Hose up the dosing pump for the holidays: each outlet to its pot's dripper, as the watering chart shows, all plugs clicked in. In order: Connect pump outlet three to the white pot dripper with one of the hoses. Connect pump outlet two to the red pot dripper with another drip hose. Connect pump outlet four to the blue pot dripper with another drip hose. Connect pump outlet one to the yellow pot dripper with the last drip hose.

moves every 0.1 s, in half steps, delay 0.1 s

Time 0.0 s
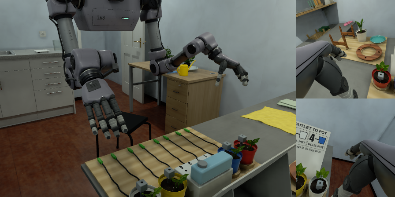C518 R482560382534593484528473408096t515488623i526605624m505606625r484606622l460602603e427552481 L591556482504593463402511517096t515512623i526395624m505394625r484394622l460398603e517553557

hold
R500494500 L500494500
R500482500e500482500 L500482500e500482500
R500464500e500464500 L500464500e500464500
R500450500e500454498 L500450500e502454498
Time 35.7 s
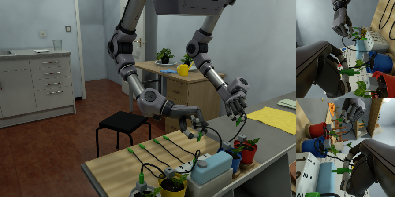C518 R549588418545561435589468531002t513533608i521554609m505545562r488543556l472540551e471522496 L593586448518560422578539549002t513467608i521446609m505456563r488458556l472461552e566528552

R515550482476514488500 L511520482478500484500
R510554488481510491500 L508522487484500487500
R505550493487506496500 L505522493489500492500
R501536496494504499500 L501516496495500495500
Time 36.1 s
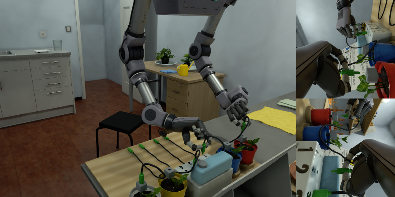C518 R552597414544546422589464529002t513533608i521554609m505545562r488543556l472540551e484528494 L596590444524545414582538542002t513467608i521446609m505456563r488458556l472461552e569530546

R500524498 L500510498
hold
hold
R500500500
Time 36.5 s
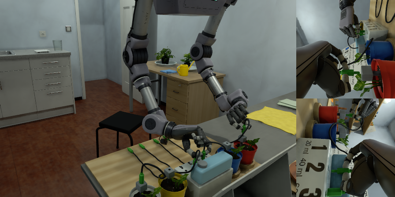C518 R553602413543543420589464528002t513533608i521554609m505545562r488543556l472540551e487530491 L596592443525542413583537541002t513467608i521446609m505456563r488458556l472461552e570531544

hold
hold
R500504500 L500502500
R500508502498500500500 L500506500498500502500
R500508502 L502506500
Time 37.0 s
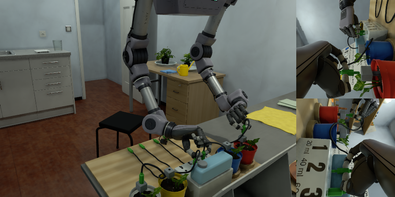C518 R552603413542543420589465528002t513533608i521554609m505545562r488543556l472540551e487530491 L596592443525542413583537541002t513467608i521446609m505456563r488458556l472461552e570531545

R502506500 L502506500
R502506500 L500506500
R500506500 L500506500
R498506502 L500506500
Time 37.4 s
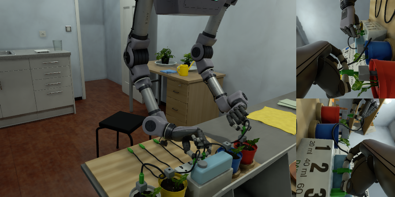C518 R553604413543543420589465529002t513533608i521554609m505545562r488543556l472540551e488530490 L596593443524541412583538541002t513467608i521446609m505456563r488458556l472461552e571531544

R498508500 L500508500
R500508500 L500508500
R500508500 L500508502
R500508502 L500508502
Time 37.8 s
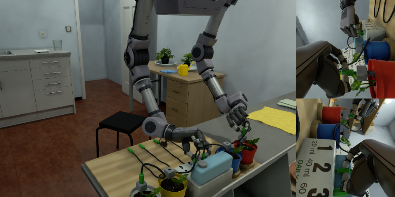C518 R553605413543543420589465529001t513533608i521554609m505545562r488543556l472540551e488530489 L596594443524541412583538541001t513467608i521446609m505456563r488458556l472461552e571532543

R498510502 L500510502
R498512500 L500510502
R498512500 L500510502
R498512502 L500512502
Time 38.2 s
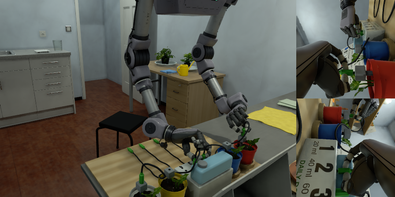C518 R553606413543542420589464529001t512534608i521554609m505545562r488543556l472540551e489531488 L596595443524541412583538541001t512467607i521446609m505456563r488458556l472461552e572532543

R497512504 L500512502
R498510502 L500512502
R498510502 L500510502
R498512502 L499510504t507487495m500499499r500499500l500499499
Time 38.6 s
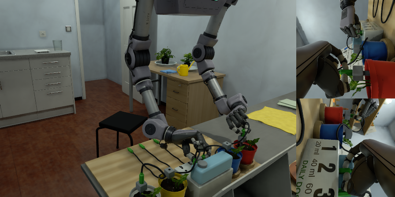C518 R553607413543542420589464529001t512534608i521554609m505545562r488543556l472540551e490531488 L596597443524541412583538541000t512466607i521446609m505456563r488458556l472461552e572532542

R498512502 L499512504
R498512502t507513495i499487491
hold
hold
R498504502t506510497i499490494 L498504502t506490496i499511494
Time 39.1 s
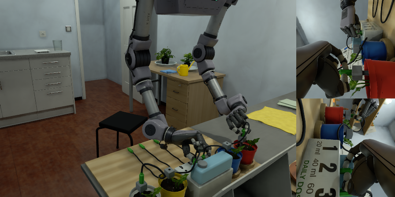C518 R553608413543542420589464529000t511534607i521554609m505545562r488543556l472540551e490531487 L597597443524541412583538541001t511466607i521446609m505455562r488457556l472460551e572532542

R497498504t502503499i500496498 L498498502t502497499i500504498
R498494502500500500500t500499500i500499500 L500494502t500501500i500499500
R498490502i500501500 L499490504
R494484509504498503500t500500499 L498484510504498501500t500500499
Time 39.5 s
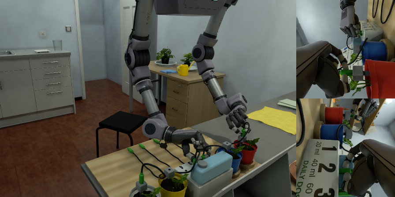C518 R552607414543543420589465529002t511533608i522555610m505545562r488543556l472540551e489531488 L596596443524542413583538541003t511468608i522445609m505455562r488457556l472460551e572532542

R493480519507498505500t500500499i500501499 L495480519510498504500t500500499i500499499
R488478535515498509500t500497500i500503500 L488480535515500507500t500503500i500497500
R490476547520496512500t501494501i501509500m500499503r500499503l500499502 L486478546521500510500t501506500i501491500m500501503r500501503l500501502
R488476559526494516500t503491501i501511500m500498507r500498506l500499504 L483480554526498513500t502509502i501489501m500501506r500503506l501502505
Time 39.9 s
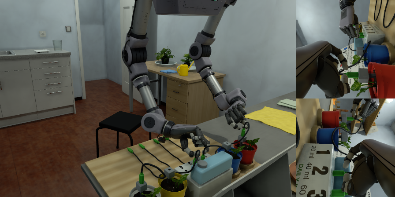C518 R551603417542549423590466528004t511532607i522556609m505545562r488543556l472540551e485528494 L595593447524548416582537544005t511469607i522443609m505455562r488457556l472460551e569530548

R489476565529494519500t503491502i501510500m500498508r500497506l500499504 L482484558532498513500t503508501i501490500m500500507r500503507l501503506
R491480567531494519500t503495500m500499507r500499506l500499504 L482490560534498516500t503504501m500500506r500501506l500501505
R495486566531494519500t502499500i500503500m500500505r500500504l500499504 L482496558534498516500i500497500m500501505r500500504l500500504
R497492566531494519500t501501500r500500503l500499503 L483502556534498516500t501499500m500501504
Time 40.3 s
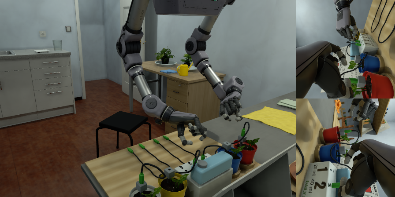C518 R548599431536568437593473525019t514522609i523569609m505543571r489540563l473539556e478520505 L591590460519567429578534553020t514478608i523431609m505455570r489460563l473462557e565524560

R497496564531494519500l500499502 L483506554534498516500
R499500565533494520500 L483508554534498516500r500500501
R500502563533492520500 L481512554534498516500m500500501
R500506561533492520500 L481514552534498516500
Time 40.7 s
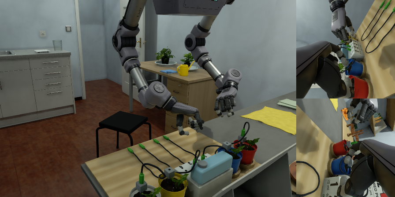C518 R548599446526585455596483523019t515522609i523570609m505543574r489540566l473538559e473515509 L587592472512585448573528562019t515477608i523430609m505457574r489460565l473462559e566520569

R498510562533492520500 L481516552534498516500
R500512563533494520500 L484520550534498516500
R500512563535494520500 L481524552536498516500
R500516563535494520500 L482524550536500516500
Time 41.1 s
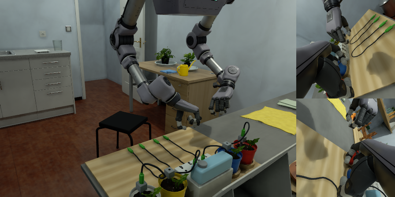C518 R547601459514596476597492524019t515523609i523570609m505543574r489540566l473538559e471514510 L583596484503596471569519569019t515477608i523430609m505457574r489460566l473462559e569517575

R500518561533492520500 L482526550534500516500
R500522561533492520500 L482530548534498516500
R498526560535494520500 L482534550536498516500
R498530559535494520500 L480538547536498516500
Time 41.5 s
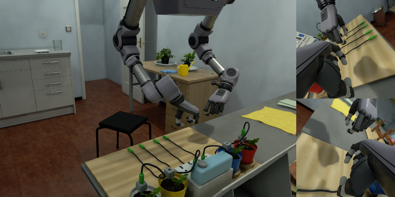C518 R546604471502600496596499527019t515523609i523570609m505543574r489540566l473538559e475515510 L579601494493599492567511573019t515477608i523430609m505457574r489460566l473462559e572518576

R498532559535494520500 L480540547534498516500
R497536556533494520500 L478544545534498516500
R493542554533494522500 L478550545534498516500
R492546547531494519500 L479554541532498515500
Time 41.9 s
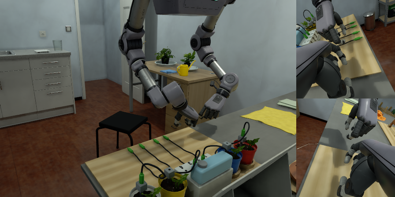C518 R545611486485596522594507532019t515523609i523570609m505543574r489540566l473538559e481519508 L574610507480596520565498576019t515477608i523430609m505457574r489460566l473462559e575520573

R491546539528494517500 L482552536528498513500
R489544531522496514500 L485546528523500510500
R490536521515498509500 L489536518517500507500
R494520511 L492520509
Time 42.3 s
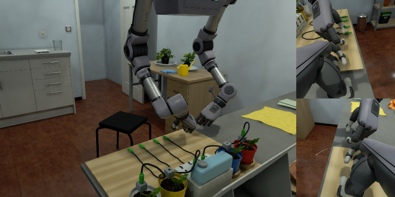C518 R542620495472588539592513538019t515523609i523570609m505543574r489540566l473538559e487525502 L569620515471588538565489575019t515477608i523430609m505457574r489460566l473462559e577525567

R497506504502500500500
R500500500
hold
hold
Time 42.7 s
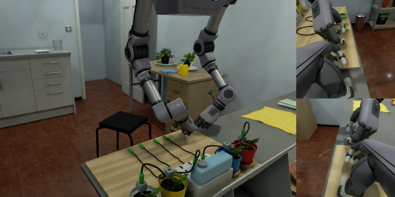C518 R541623497470586542591513538019t515523609i523570609m505543574r489540566l473538559e488526500 L568623516470586542565487575019t515477608i523430609m505457574r489460566l473462559e578526565

hold
B500496500
B500484500
L498500498 B500468500
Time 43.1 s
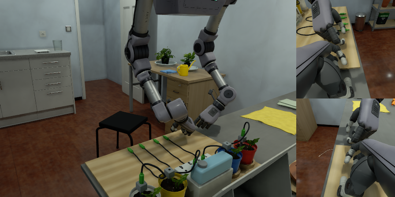C518 R541623497470586542592513538019t515523609i523570609m505543574r489540566l473538559e488526499 L568623516470586542565487575019t515477608i523430609m505457574r489460566l473462559e577526565

R493500495500500502500 B500454500
B501445500
B501444500
B500450500
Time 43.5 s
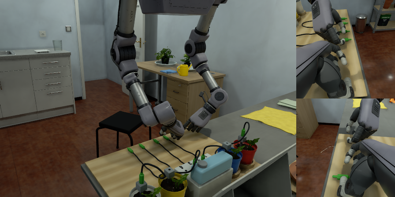C518 R524623484470586542591514538019t515523609i523570609m505543574r489540566l473538559e474526489 L551623504470586541565487575019t515477608i523430609m505457574r489460566l473462559e564526554

B500460500
B500476500
hold
hold
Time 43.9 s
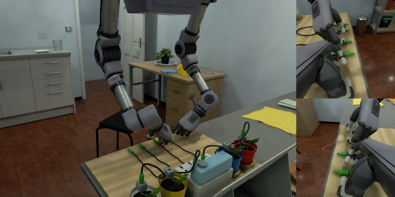C518 R512623475470586542591514538019t515523609i523570609m505543574r489540566l473538559e460526479 L539623495470586541565487575019t515477608i523430609m505457574r489460566l473462559e550526544

hold
hold
hold
hold
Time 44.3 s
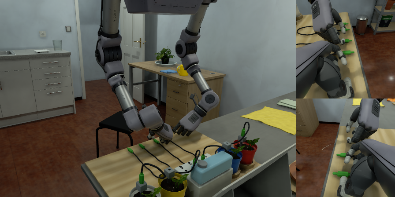C518 R513623476470586542591514538019t515523609i523570609m505543574r489540566l473538559e460526479 L540623496470586541565487575019t515477608i523430609m505457574r489460566l473462559e550526544

hold
R500516500t500503500i500498501
R500530500t500505500i499495500
R502530500
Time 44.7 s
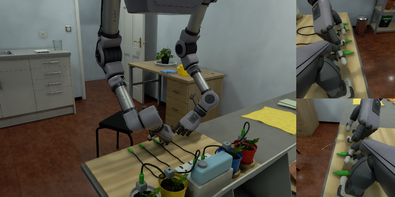C518 R513625476470586542591514538017t515524609i523569610m505543574r489540566l473538559e461527478 L540623496470586542565487575019t515477608i523430609m505457574r489460566l473462559e550526544

R502522498i499495500
R500512500i499495500
R500506500t500501500i499495500
R500502500t500502500i499495500
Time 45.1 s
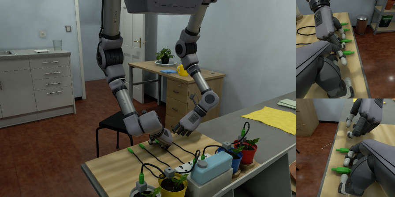C518 R513629476470586542591513538010t515528609i522562610m505543574r489540566l473538559e463528475 L540623496470586541565487575019t515477608i523430609m505457574r489460566l473462559e550526544

Rt500504500i499495500
Rt500504500i499495500
Rt500504500i499495500
Rt501502499i500497499
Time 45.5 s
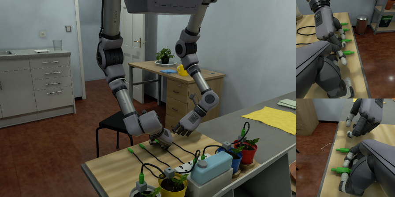C518 R513629476470586542591513538004t515531609i522556610m505543574r489540566l473538559e462528475 L540623496470586542565487575019t515477608i523430609m505457574r489460566l473462559e550526544

R500500500t501508496i499492495m500500498r500501498l500500499
R498492500t502514494i499487492m500500497r500500497l500500497
R496482497500500500500t502515493i499486491m500500497r500500497 L496500497
R489474490498500498500m500500497r500500497l500500498 L489500492
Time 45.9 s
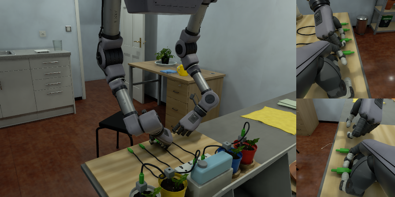C518 R513628476470586542591513538002t515532608i522554609m505543572r489540564l473538558e462528476 L540623496470586541565487575019t515477608i523430609m505457574r489460566l473462559e550526544

R479468480496500497500t503515493m500500497r500500497l500500498 L478500484
R464466463496500497500t503511496i499490495m500500497r500500497l500500498 L462500473
R451470451496500497500t503509496i499492495m500500497r500501497l500500498 L449500465
R450478449t503511495i499490494m500500497r500501497l500501498 L448500461
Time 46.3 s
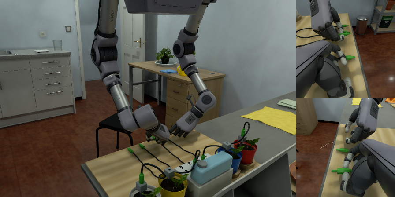C518 R508621471472588539592513538001t514533608i521554610m505543568r489540560l473538554e456526478 L535623492470586542565487575019t515477608i523430609m505457574r489460566l473462559e546526542

R456486458t503512494i499489493m500500497l500501498 L457500466
R469494468498500500500t503511495i499490494r500501498l500501498 L467500476
R478498476t503507497i500493496m500501498 L475500482
R486498486r500501499l500501499 L485500491
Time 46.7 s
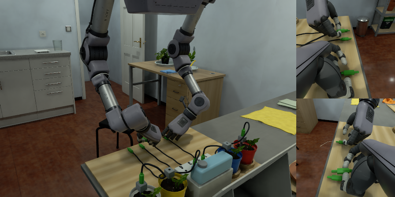C518 R500619462472588538592512538001t513533608i521554610m505543564r488542557l473539552e447525473 L526623485470586542565487575019t515477608i523430609m505457574r489460566l473462559e539526536

Rm500501499r500501499 L496500497
Rm500501499l500501499
hold
hold
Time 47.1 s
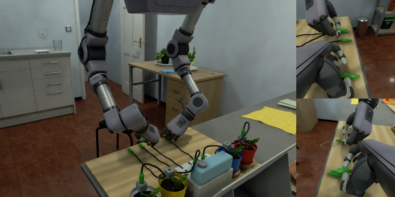C518 R499619461472588538592513538002t514532608i521554610m505545563r488543555l472540551e445525471 L525623485470586542565487575019t515477608i523430609m505457574r489460566l473462559e538526535

L500514502500510500500t500499500i500502500
L497528504502518500500t500495500i499505500
L498530502502514500500
L500522500i499505500
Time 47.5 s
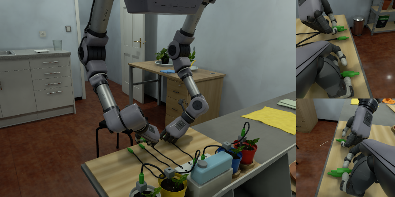C518 R499619461472588538592513538002t514532608i521554610m505545562r488543555l472540551e445525472 L525626485473586544570486570016t515475608i523432609m505457574r489460566l473462559e539528533

L500512502i499505500
L500506500t500499500i500505500
Lt500498500i500505500
Lt500497500i500505500
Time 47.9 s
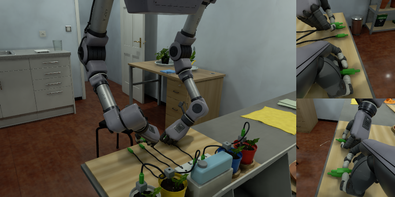C518 R499619461472588538592513538002t514532608i521554610m505545562r488543555l472540551e445525472 L525629485474586545572486569008t516471608i522440610m505457574r489460566l473462559e541529530

Lt500496500i500505500
Lt500496500i500505500
Lt500498499i500502499
R500498500500500498500 L500500500500500500500t501492496i499508495m500500498r500500498l500500499
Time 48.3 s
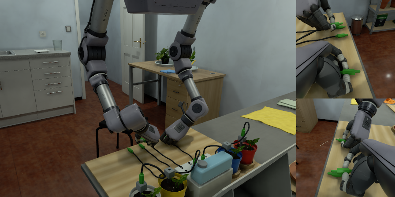C518 R499619461472588538592513538002t514532608i521554610m505545562r488543555l472540551e445525472 L525629485474586544571486569004t515469609i522444610m505457574r489460566l473462559e541529530

R498492498499500496500 L500492500496500499500t502486494i499513492m500500497r500500497l500500497
R497484495495500493500 L502482498492498497500t502485493i499514491m500500497r500500497
R495472493491500490500 L505470497487498494500i499513492m500500497r500500497l500500498
R498462488486500486500 L509456493481498493500m500500497r500500497l500500498
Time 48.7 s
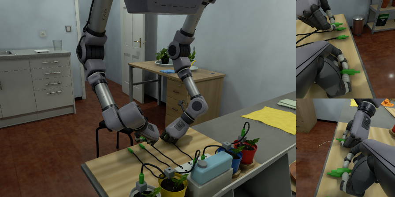C518 R498616460476590536592510538002t514532608i521554610m505545562r488543555l472540551e444524472 L525627485475588541571488570001t514467608i522446609m505456571r489460563l473462556e539528532

R502450476483498479500 L519440485475498490500m500500497r500500497l500500498
R510442467480498472500t502508497 L530430477470496487500m500500497r500500497l500500498
R517442458479500470500t502510496i499491495 L540428466466496484500
R524448455476500472500t502511495i499490494 L547432463466496484500m500500497r500499497l500499498
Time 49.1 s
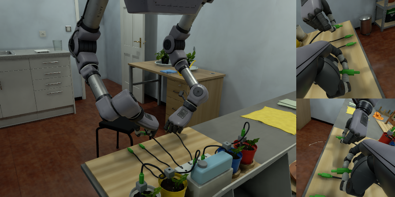C518 R500607455488596526593501538002t514532608i521554610m505545562r488543555l472540551e436519475 L529616481481595525569495572001t513467608i522446609m505456568r489460559l473462554e534522542

R529452448476500472500t503512495i499489493 L552434456466496484500
R533456447476500472500t503514494i499488492 L552438454466496486500m500500497l500499498
R536462445476500472500t504515493i499487491 L553446452466496486500m500499498r500499499
R538466445476498472500 L557452449464496484500
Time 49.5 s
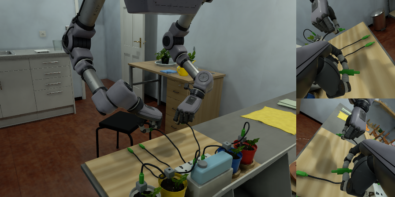C518 R507596443511599507591487539002t513533608i521554609m505545562r488543555l472540551e430515474 L541601470492600498567507574001t513467608i522446609m505456564r488459556l473461552e533517549

R538472443476498472500 L558456445464496484500m500499499r500499499l500499499
R538474443477500470500 L556462444464496484500
R539480446477500470500t504513494i499488492 L554468446464496484500
R539484446476500472500t504515493i499487491 L551474448464496484500
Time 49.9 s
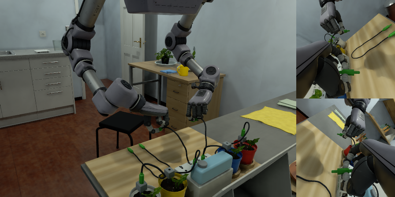C518 R516589430532594491587475543001t513533608i521554609m505545562r488543555l472540551e430517471 L553591458504596472566518573002t513467608i522446609m505455563r488457555l472460551e536518551

R539488446476500472500t504513495i499489493 L549482447466496484500
R537492447476500472500t504508497i500492496 L550486445466494484500
R535498451478500472500t504506498i500494497 L543492448468494485500
R529500458482500477500t503507497 L536498457472496485500
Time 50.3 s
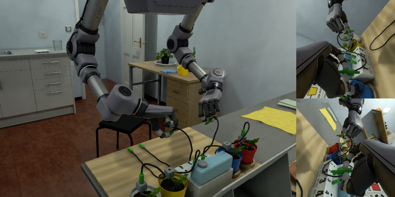C518 R525587419550584477580465548002t513533609i521554610m505545562r488543555l472540551e435521469 L564587446515586451566528569002t513467608i522446609m505455563r488457555l472460551e539521548

R522502467485500481500 L526502464476498488500
R516502476488500486500 L518502475483498491500
R510502488491500492500 L510502488490498496500
hold
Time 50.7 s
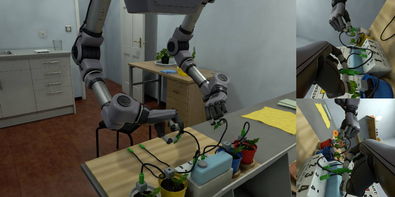C518 R530587412560574469575460552002t514532609i521554610m505545562r488543555l472540551e441524467 L570587439522576438567534566002t513467608i522446609m505455563r488457555l472460551e539524542

L500500500
hold
R500500498 L500500498498500498500
R505500493495498495500 L506498491491500492500
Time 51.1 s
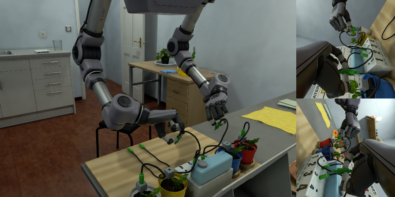C518 R530587412560573469575460553002t514532609i521554610m505545562r488543555l472540551e441525467 L570587439522575438567534566002t513467608i522446609m505455563r488457555l472460551e539524542

R511500484488494490500 L511496482484500489500
R516506474478490484500 L516498474476500484500
R521516471475488480500 L519504471471500479500
R521534473473488479500 L519512471467500476500
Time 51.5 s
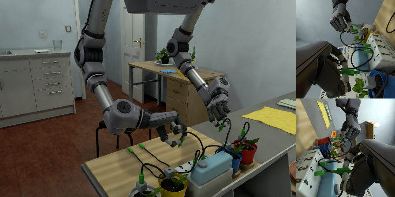C518 R532587409566566465571460559002t514532609i521554610m505545562r488543555l472540551e444527465 L572586435527567431570536562002t513467608i522446609m505455563r488457555l472460551e538525539

R518550475473488481500 L516518474469500477500
R513560480478490484500 L513524480477500482500
R508558487488494490500i499492495 L508524487486500488500
R503546494492498497500t502509496i499491494 L503520494493500495500
